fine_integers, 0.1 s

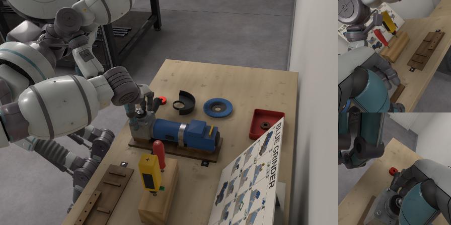R 547 -199 108, -1 3 -100, 8 100 3, 76, tips 21 10 153, 34 107 154, 9 106 154. L 397 -196 183, 2 -1 -100, -82 58 -2, 40, tips 22 -28 153, 34 -88 155, 9 -89 154. Base. Camera 908 -952 817, -25 72 -65, 96 25 -9
54666,-19879,10806,-1262,-31320,-444,7637,2115,979,15296,3377,10683,15444,933,10629,15424,39677,-19630,18264,-14417,27793,-268,3981,2155,-2819,15316,3389,-8815,15474,871,-8865,15418,0,0,0

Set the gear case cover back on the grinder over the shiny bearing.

54667,-19878,10811,-1264,-31320,-445,8288,2115,779,15296,3377,10883,15444,933,11029,15424,39675,-19628,18249,-14417,27791,-266,3966,2171,-2825,15384,3402,-8773,15482,868,-8869,15414,-1,13,1
